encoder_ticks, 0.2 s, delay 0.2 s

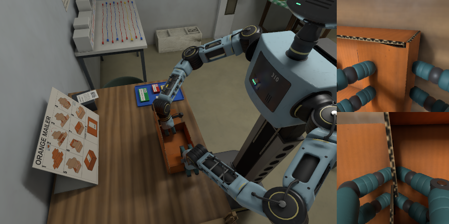R joints 60 26 -87 74 76 -82 -43, 451 -123 16, -21 -1 -98, -4 100 0, 0, tips 18 -4 128, 19 9 128, -19 6 124, -19 -8 124. L joints 70 44 -103 104 78 -49 -26, 411 83 48, 1 -37 -93, -5 93 -37, 37, tips 19 27 111, 19 -26 110, -19 -28 113, -19 28 112. Torso joints 769. Base. Camera 581 470 897, -13 -63 -76, -98 19 0
2729,2342,1063,2890,2908,1120,1556,0,18,-4,128,19,9,128,-19,6,124,-19,-8,124,2841,2546,877,3231,2937,1493,1751,37,19,27,111,19,-26,110,-19,-28,113,-19,28,112,769,0,0,2048

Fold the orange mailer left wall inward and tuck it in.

2724,2336,1061,2876,2909,1123,1549,0,18,13,117,19,-8,120,-19,-4,120,-19,3,119,2887,2410,814,3167,2868,1339,1882,29,19,23,109,19,-23,110,-19,-22,110,-19,22,110,769,0,0,2048
